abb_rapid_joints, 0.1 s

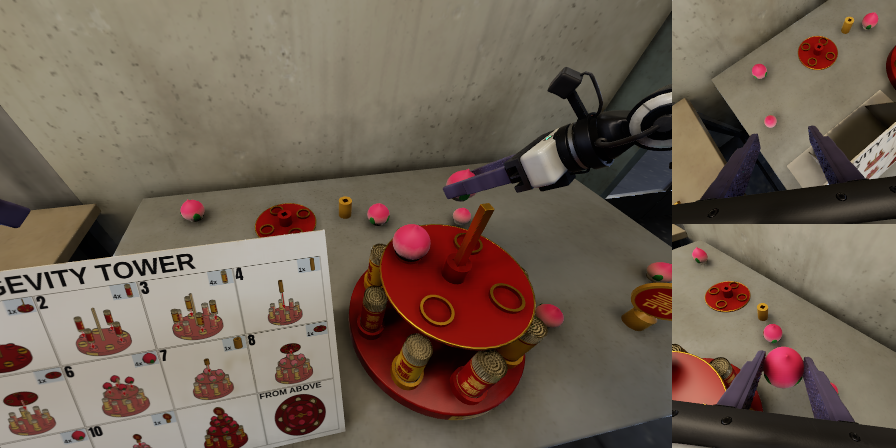R joints 61 62 -47 105 -96 65 -5, 573 -235 189, 53 46 -72, 66 -75 0, 54. L joints 95 92 -58 118 -76 96 10, 390 397 290, 43 -15 -89, -34 -94 0, 71. Torso joints 318. Base. Head 0 44. Camera 152 0 491, 72 0 -69, 0 -100 0
T_ROB_R: MoveAbsJ [61.3,61.6,-47.3,104.7,-95.6,65.3,-4.6], vmax, fine, tool0;
T_ROB_R: g_MoveTo 54.4;
T_ROB_L: MoveAbsJ [94.9,91.8,-57.7,117.8,-76.1,95.6,10.0], vmax, fine, tool0;
T_ROB_L: g_MoveTo 71.2;
Set_torso [317.9];
Set_base [0.0,0.0,0.0];
Set_head [0.0,44.0];

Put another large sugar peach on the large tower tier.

T_ROB_R: MoveAbsJ [59.6,67.2,-44.4,111.8,-88.2,66.3,-7.8], vmax, fine, tool0;
T_ROB_R: g_MoveTo 44.4;
T_ROB_L: MoveAbsJ [95.0,91.8,-57.7,117.9,-76.2,95.6,10.0], vmax, fine, tool0;
Set_base [0.1,0.0,0.0];
